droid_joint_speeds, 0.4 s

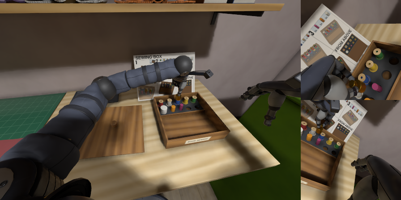R joints -22 130 33 118 105 -45 33, 495 -225 1036, 0 0 -100, 94 34 0, 96, tips 15 -12 123, 21 106 124, 4 106 125, -13 107 122, -28 104 102. L joints 84 19 -73 87 50 -89 64, 630 36 941, -1 0 -100, -100 -3 1, 5, tips 15 -32 124, 16 -59 125, 7 -45 62, -10 -42 56, -22 -42 51. Torso joints 589. Base. Head 20 42. Camera 129 29 1308, 70 25 -67, 34 -94 0

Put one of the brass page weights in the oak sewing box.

[-0.01, 0.00, -0.01, 0.01, -0.02, 0.02, 0.02, 0.00, 0.000, 0.000, 0.000, 0.000, 0.000, 0.000, 0.000, 0.000, 0.000, 0.000, 0.000, 0.000, 0.000, 0.000, 0.000, 0.08, -0.63, -0.08, -0.78, -0.07, 0.16, -0.06, 1.00, 0.000, 0.000, 0.000, 0.000, 0.000, 0.000, 0.000, 0.000, 0.000, 0.000, 0.000, 0.000, 0.000, 0.000, 0.000, 0.008, 0.000, 0.000, 0.000, 0.00, 0.00]
